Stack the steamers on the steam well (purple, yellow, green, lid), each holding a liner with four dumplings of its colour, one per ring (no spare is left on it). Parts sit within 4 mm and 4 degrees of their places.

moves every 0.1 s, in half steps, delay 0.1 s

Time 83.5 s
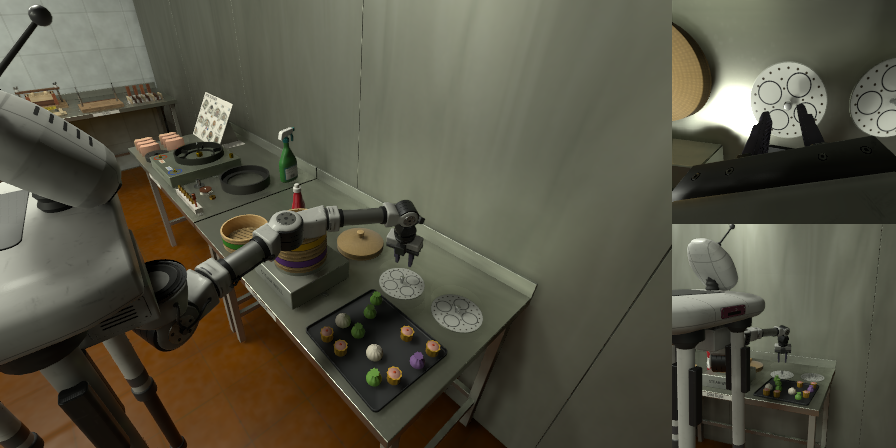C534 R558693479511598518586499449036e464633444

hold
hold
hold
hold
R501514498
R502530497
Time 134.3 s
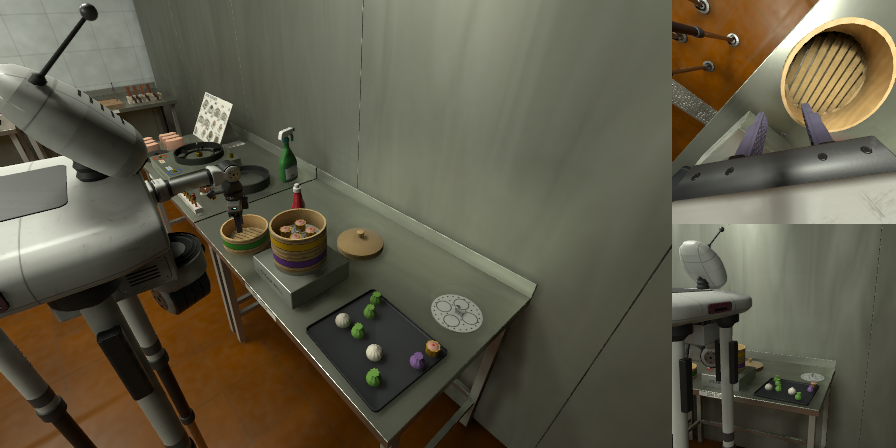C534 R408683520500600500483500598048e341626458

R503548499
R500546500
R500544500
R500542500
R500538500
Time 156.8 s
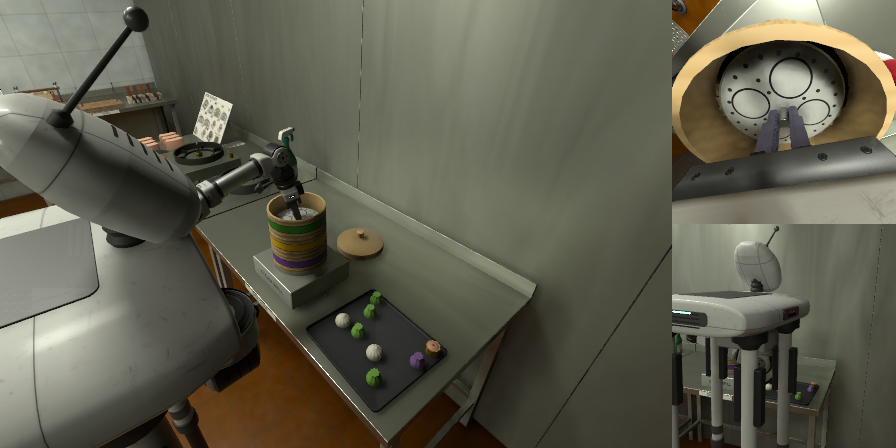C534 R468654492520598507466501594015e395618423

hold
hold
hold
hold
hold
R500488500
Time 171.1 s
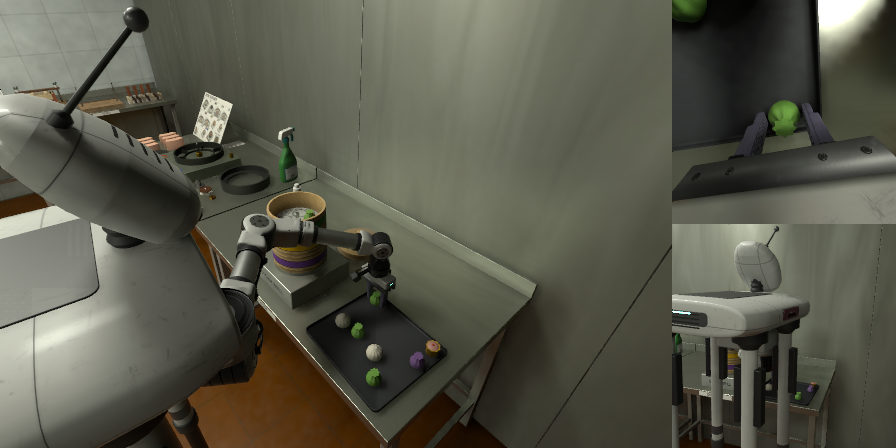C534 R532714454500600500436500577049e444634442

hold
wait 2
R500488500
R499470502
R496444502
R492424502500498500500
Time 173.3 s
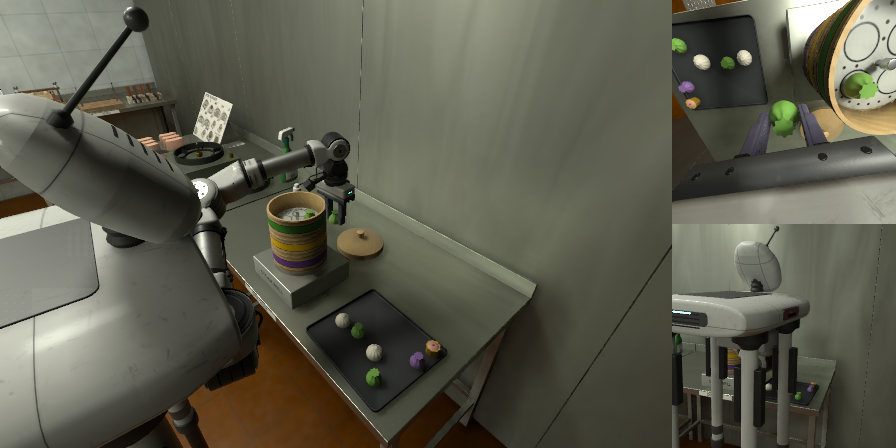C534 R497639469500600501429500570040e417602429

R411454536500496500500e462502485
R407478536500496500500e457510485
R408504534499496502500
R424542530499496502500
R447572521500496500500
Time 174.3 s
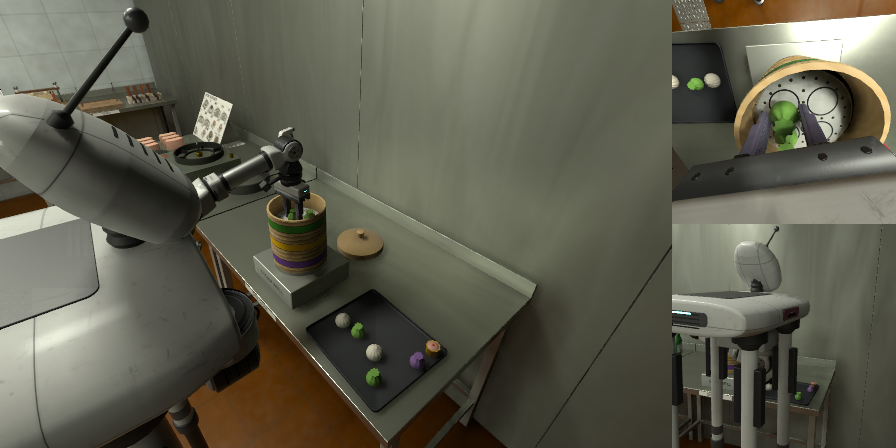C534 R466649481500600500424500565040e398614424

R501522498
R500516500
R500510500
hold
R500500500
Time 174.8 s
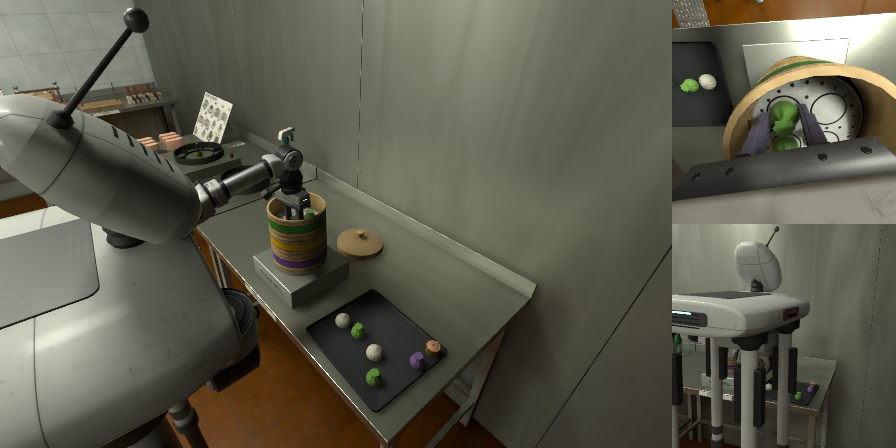C534 R466654481500600500424500565040e397616424

hold
hold
R500500500500500500513
hold
hold
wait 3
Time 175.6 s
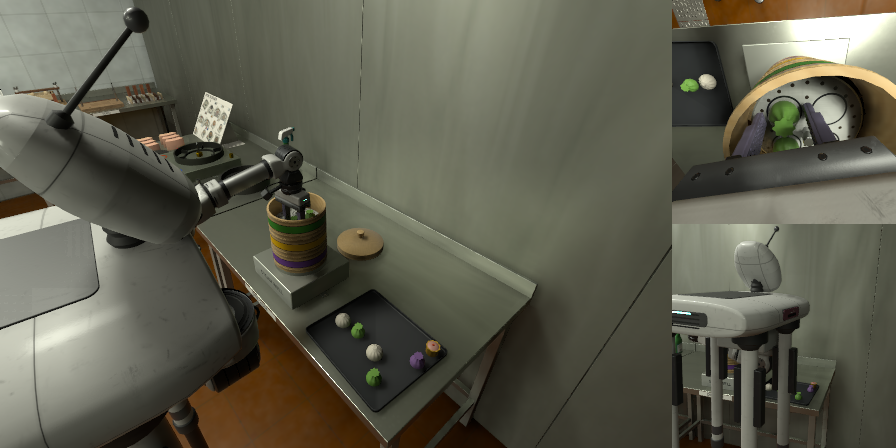C534 R466655481500600500424500565053e397616424

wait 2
R500488500
R500472500
R502444497500496500500
R505424492500492500500
R520416475500486500500
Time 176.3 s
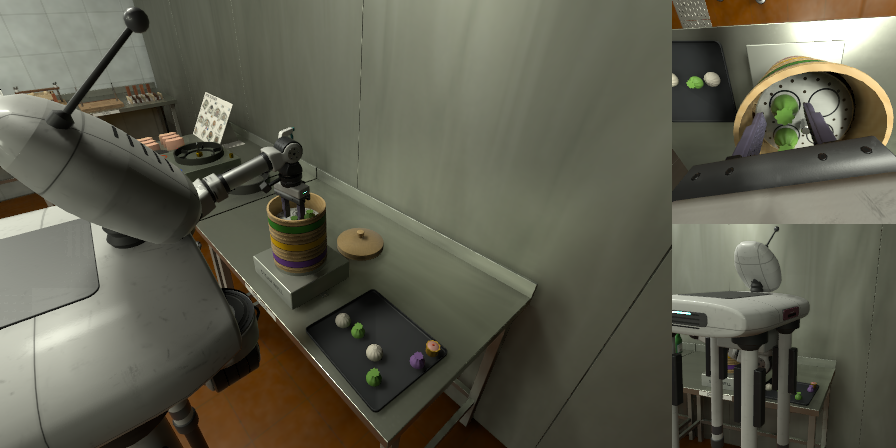C534 R466648481500600500423500564053e398613424

R537424457500482500500
R554456437499480502500
R564490425499480502500
R568520422500480500500
R564540425500480500500
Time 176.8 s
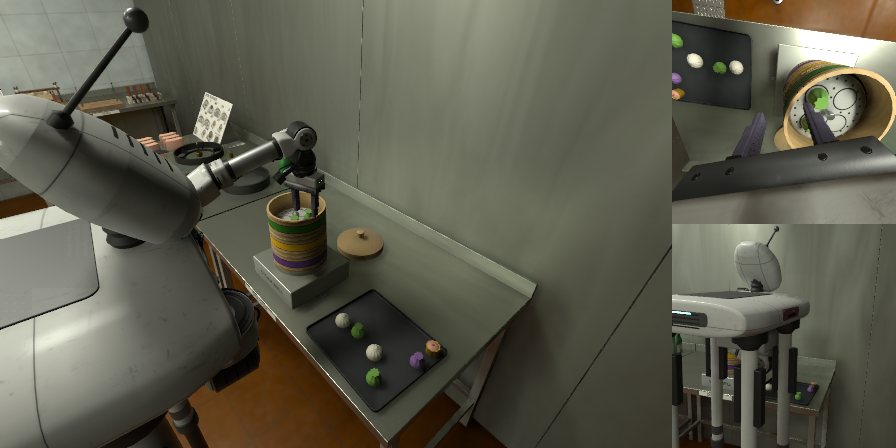C534 R478634466500600500413499549053e403603422

R559556429500480500500
R556566434498480499500
R554572437498480499500
R552576440498480499500
R549578441501480498500e524522522
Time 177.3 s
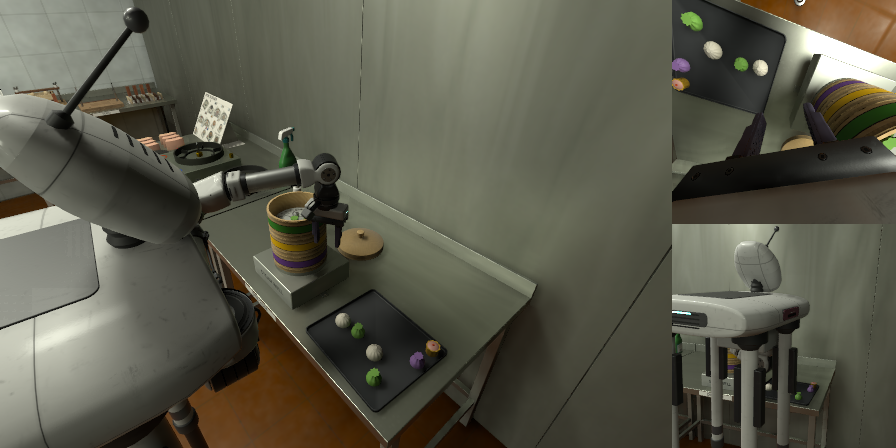C534 R494651447499600500405499532053e406603424

R548580443501480498500e526548533
R547582444498480499500e534550536
R545586448498480499500e538536529
R544588450500480500500e542524524
R541588450500480500500e544526523
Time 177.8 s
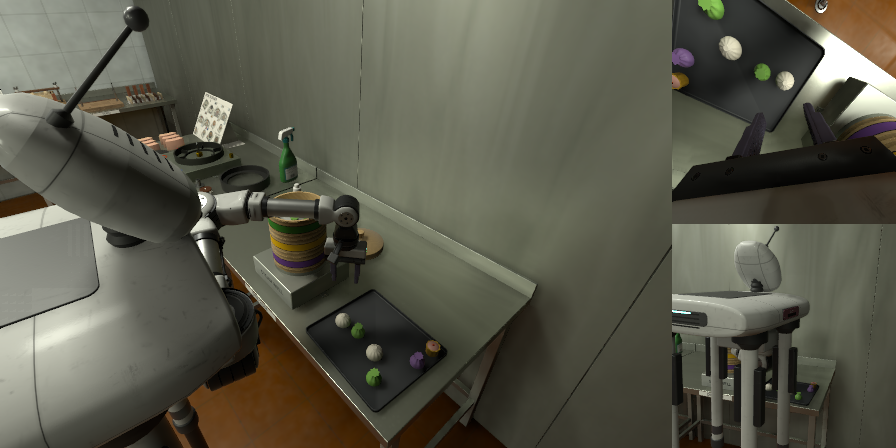C534 R506673432500600500401500514053e414612432

R538592455500480500500
R532594461501480498500
R523590472501482498500
R513580482500484500500
R507560493500490500500
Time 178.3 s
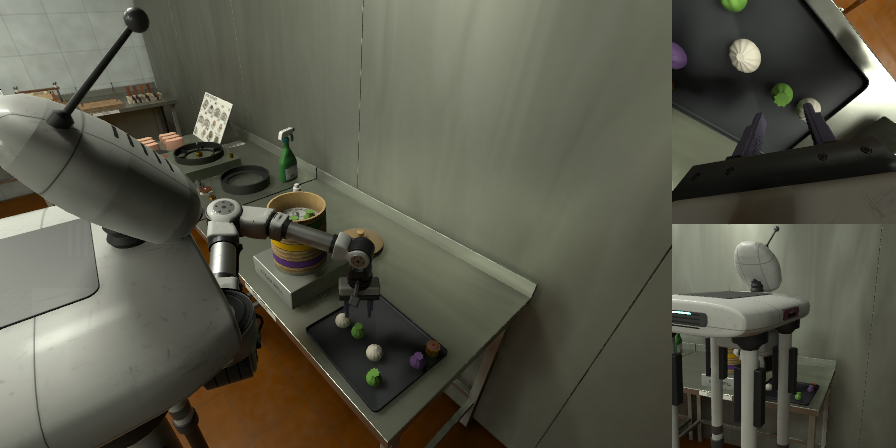C534 R514698422500600500400500496053e426620438

R501536498498494499500
R500516500
hold
R500500500
hold
R500502500
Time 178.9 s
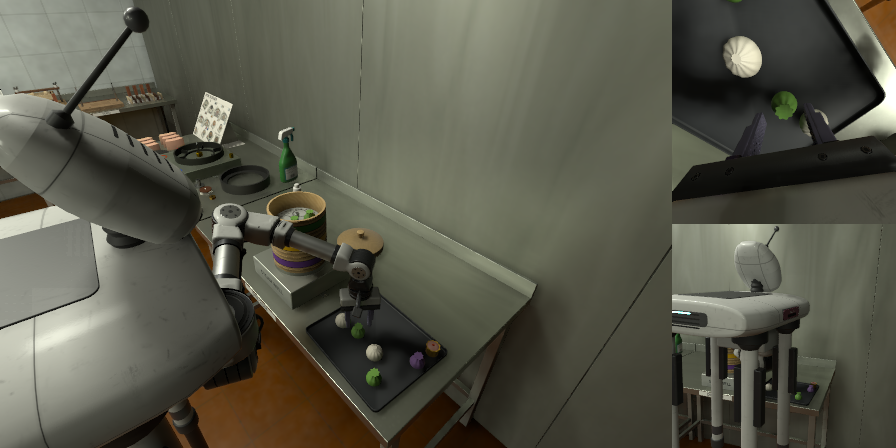C534 R515705422500600499400500492053e428625439

R500510500
R500520500503500499500
R500526500
R500528500
R500528500
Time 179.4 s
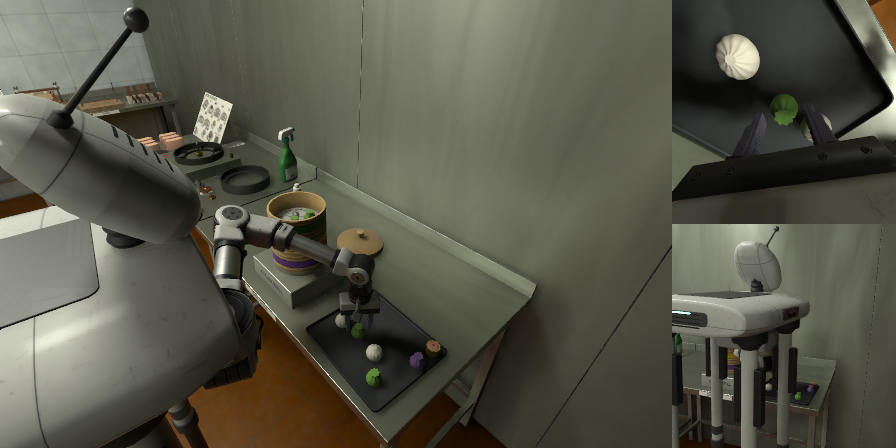C534 R515709422500600501400500492053e429626439

R500524500
R500518500
R500512500
hold
hold
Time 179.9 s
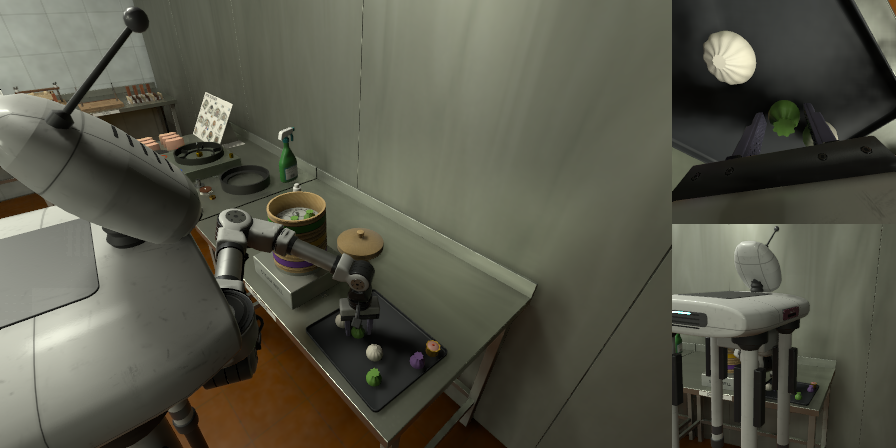C534 R515714422500600501400500492053e430629440

hold
R499500502499500502487
hold
R500500500
hold
hold
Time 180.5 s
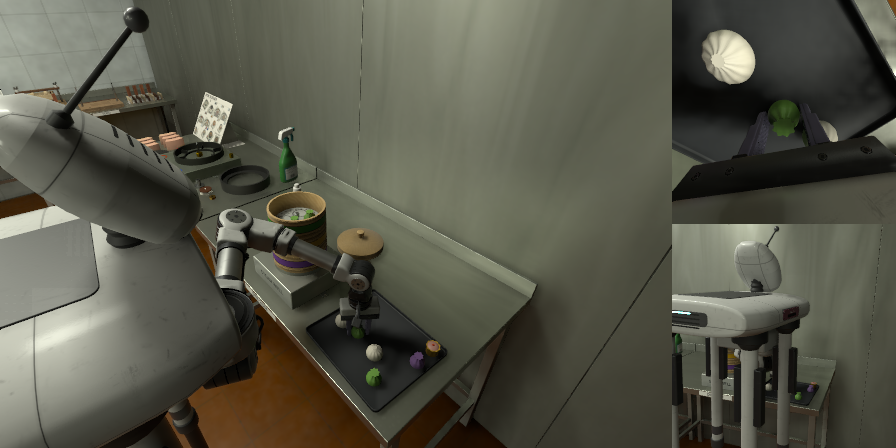C534 R515714422500600500400500492041e430629440

hold
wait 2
R500486500
R499470502
R498444503
R496422507e482466491
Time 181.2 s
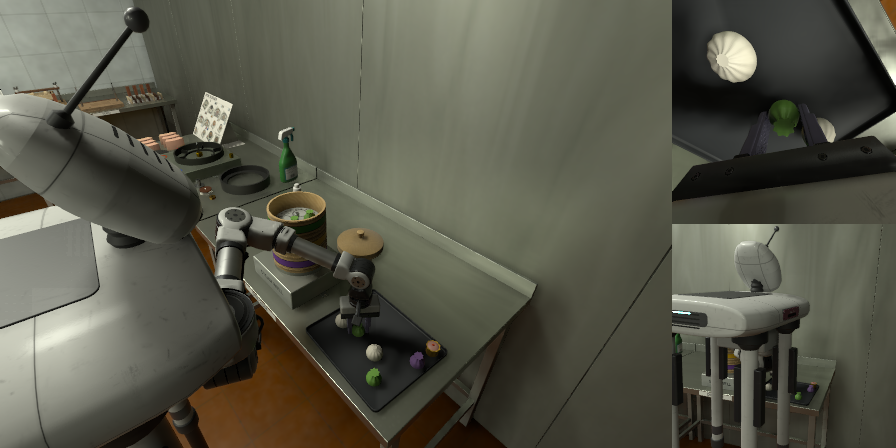C534 R515712422499600500400500492040e429627440

R491406518
R484400530
R477400540
R472404548
R469408553
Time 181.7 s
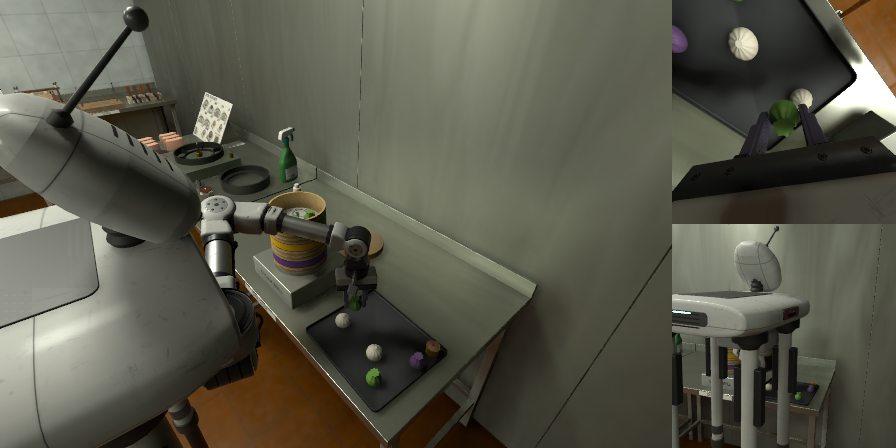C534 R511687428500600500400500492040e422616436

R466412557
R464414560500500500500
R463416562e473482483
R462418564
R462422564
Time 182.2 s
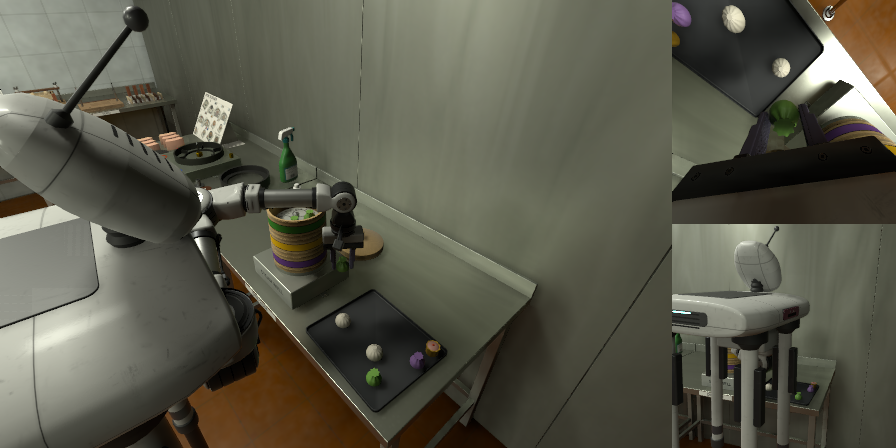C534 R502663443500600500400500492040e412608430

R461424565
R461424570
R458428573
R457434575e506494499
R454440577e510502504
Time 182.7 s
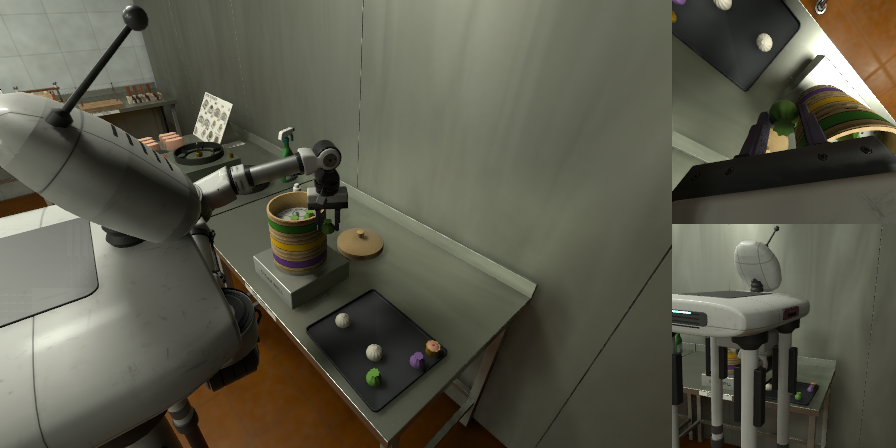C534 R493644459500600500400500492040e410603426

R450448582500500500500
R447458587
R448472590
R447490592
R447510592
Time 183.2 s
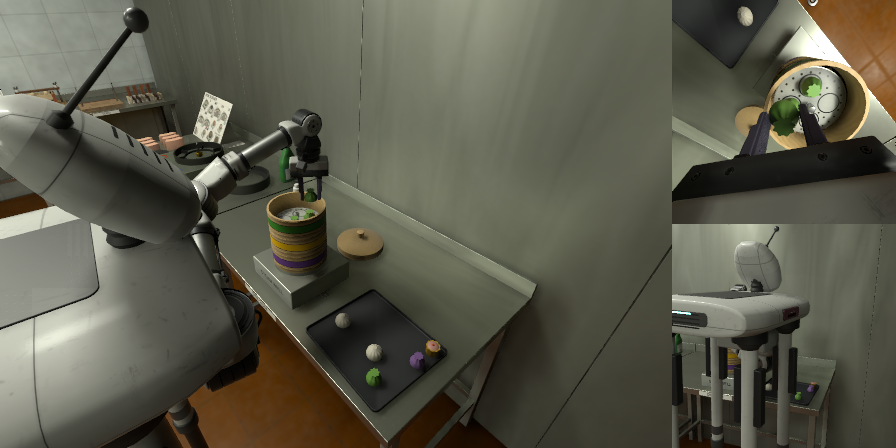C534 R479629484500600500400500492040e414602428

R454544580
R464572560
R479584537
R492578516
R500562504
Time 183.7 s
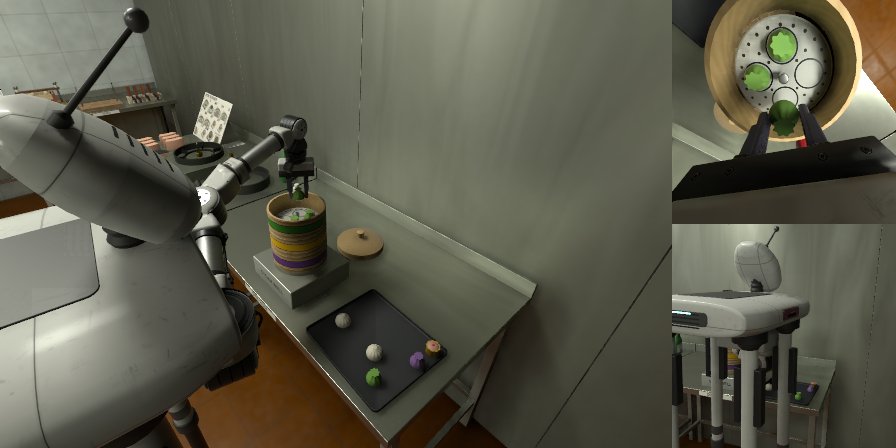C534 R468641502500600500400500492040e417609432

R500546500
R500532500
R500524500
R500516500
R500510500
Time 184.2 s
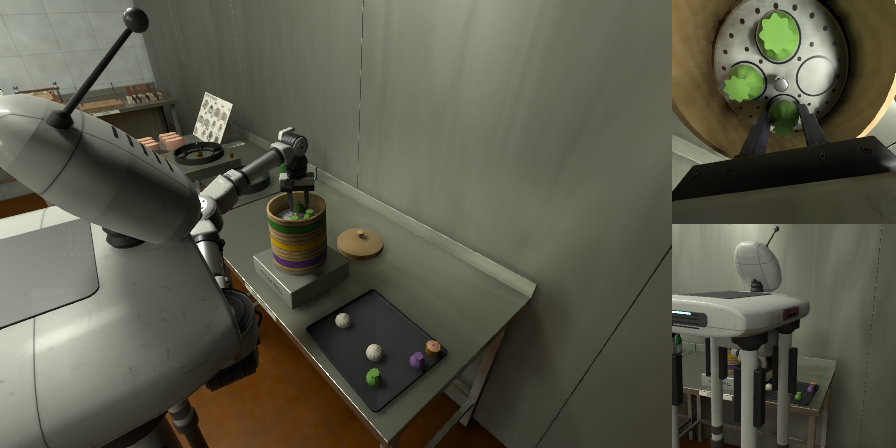C534 R468653503500600500400500492040e414615432

hold
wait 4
R501502498
hold
hold
hold
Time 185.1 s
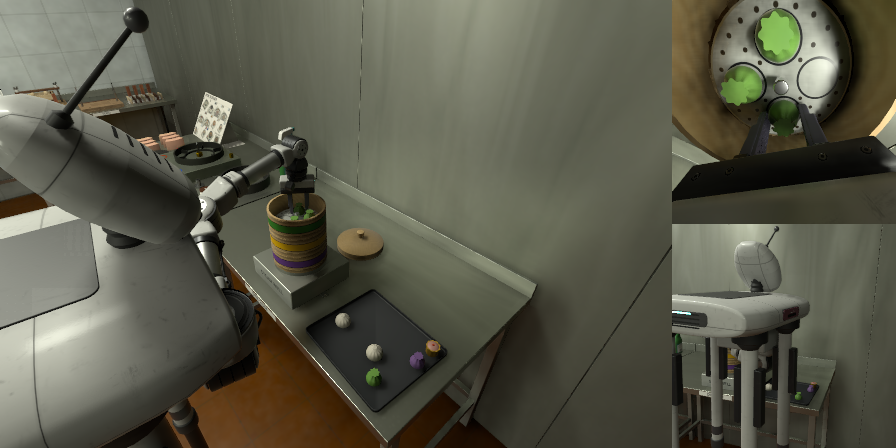C534 R468654502500600500400500492040e413615432

R502502501500500500513
hold
hold
R500502500
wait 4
R500488500
R500472500
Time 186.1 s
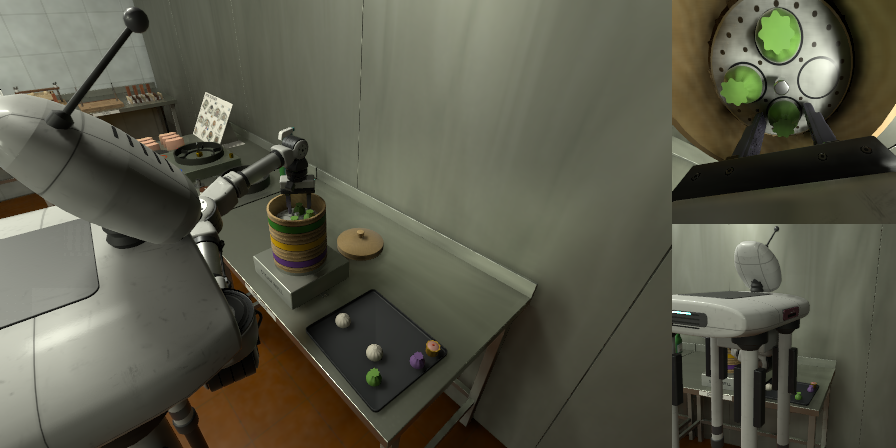C534 R468655502500600500400500492053e413616433

R502446497500506500500
R505426489500512500500
R513420468500522500500
R524426447500528500500
R535448425500530500500
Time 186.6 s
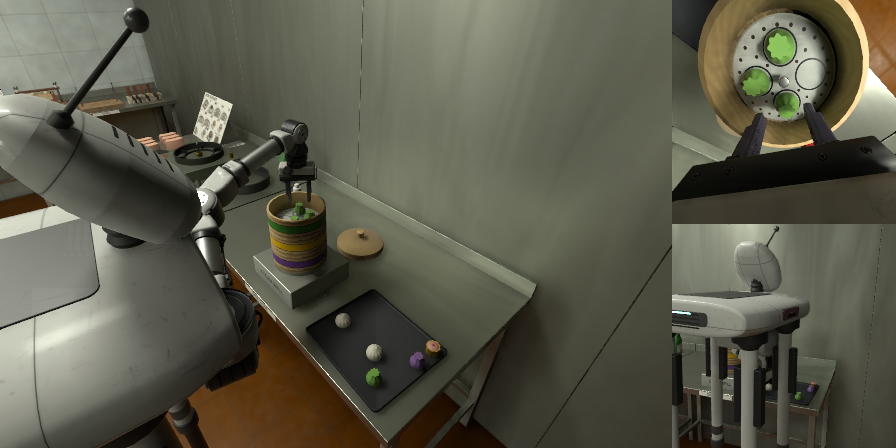C534 R469640499500600500400500501053e415608431

R542472411500530500500
R544494405500530500500
R545506403497530501500
R545516403497532501500e482512498
R547524404498532499500
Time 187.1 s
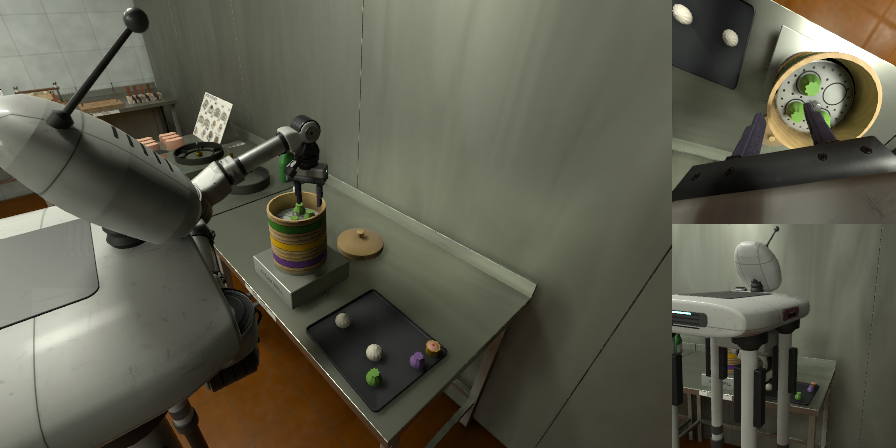C534 R480633476500600501404500529053e409604427

R545534406498530499500
R544540407498530499500
R543544409498530499500
R544546412498530499500
R541550412498532499500
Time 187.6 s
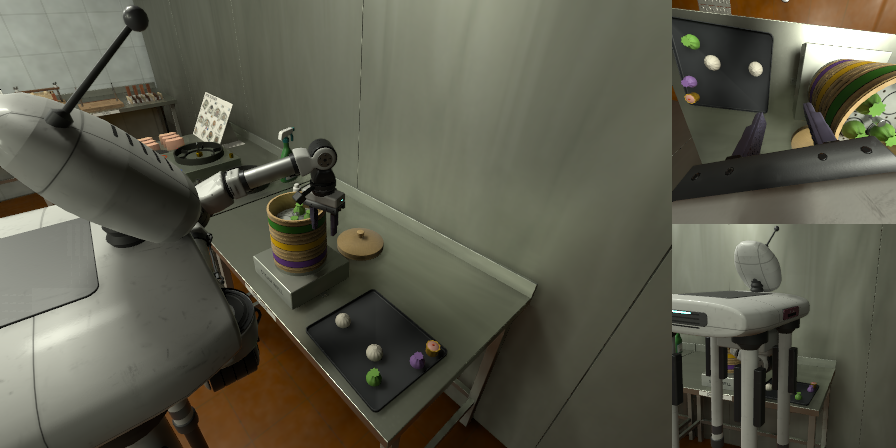C534 R490641453500600501415500553053e407608427

R540552414498532499500
R541554417500530500500
R541554417500530500500
R539556416498530499500
R538558418498530499500
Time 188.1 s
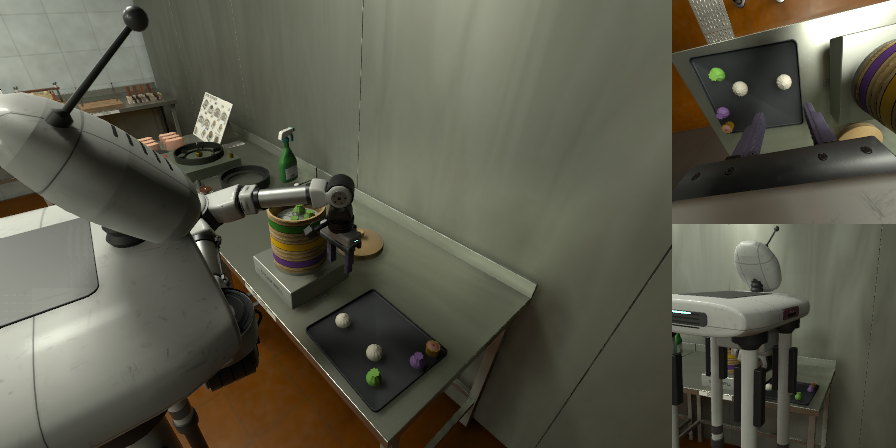C534 R502656428500600501436499577053e413613432

R540560419500530500500
R539560420500532500500
R538562422498532499500e564528522
R538564422498530499500e570530521
R536568424500530500500e575532519
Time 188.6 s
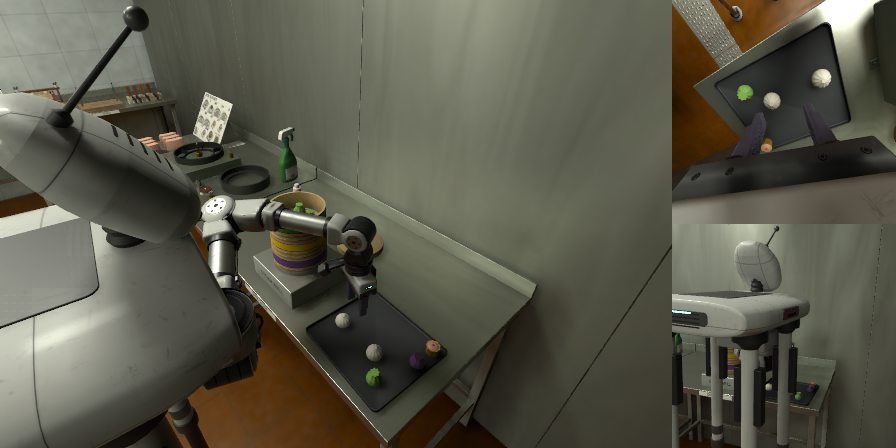C534 R512672406500600500460500592053e427619438

R534570427500530500500e579530514
R532574430498530499500
R530578438498530499500
R521580452500528500500
R512574470500524500500
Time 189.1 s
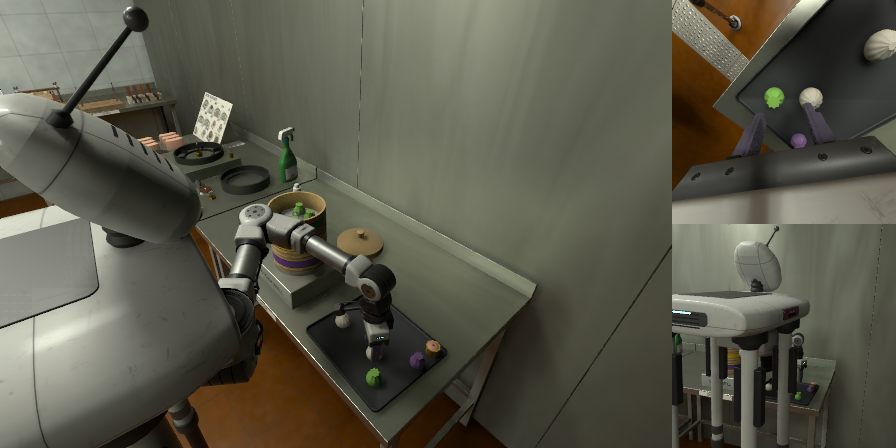C534 R521692387500600500487500599053e448627441

R507554485498516499500
R502534497499510497500
R500516500
hold
R500498500500500500500
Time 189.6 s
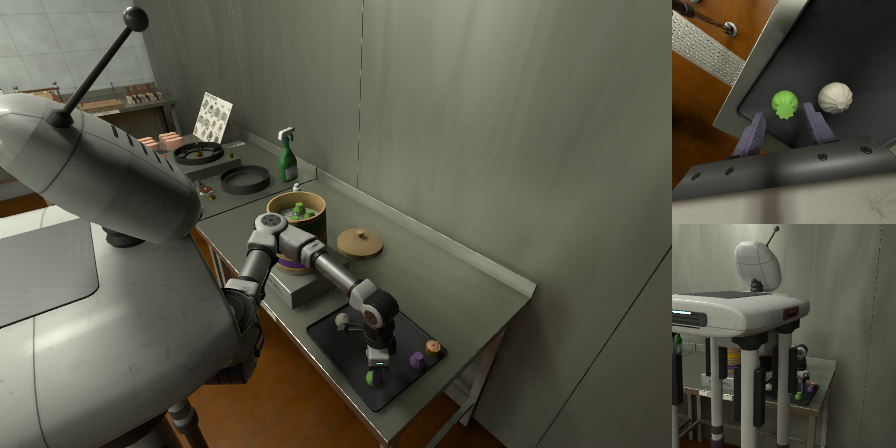C534 R523705383500600500501500600053e454634441

hold
R500502500
R501512503
R501522503
R500526500
